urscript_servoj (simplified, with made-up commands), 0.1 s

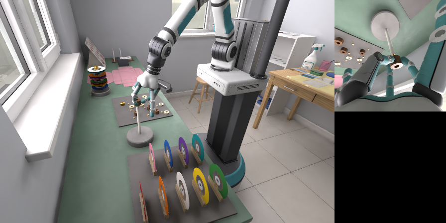R joints -24 22 109 -19 36 52, 595 189 221, 31 -7 -95, 92 -21 32, 33, tips 0 3 139, 111 -36 130, 21 28 147, -22 28 147, -110 -36 130. Torso joints 650. Base. Camera 720 864 606, -29 -79 -54, -94 33 2
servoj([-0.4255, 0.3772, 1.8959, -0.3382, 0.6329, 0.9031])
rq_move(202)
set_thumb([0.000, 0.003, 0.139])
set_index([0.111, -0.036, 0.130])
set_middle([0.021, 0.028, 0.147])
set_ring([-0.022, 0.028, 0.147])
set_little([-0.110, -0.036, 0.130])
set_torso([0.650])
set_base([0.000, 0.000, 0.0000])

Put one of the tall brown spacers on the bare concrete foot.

servoj([-0.4295, 0.4021, 1.9087, -0.3715, 0.5959, 0.9408])
rq_move(226)
set_index([0.112, -0.036, 0.129])
set_middle([0.014, 0.026, 0.145])
set_ring([-0.015, 0.026, 0.145])
set_little([-0.112, -0.036, 0.129])
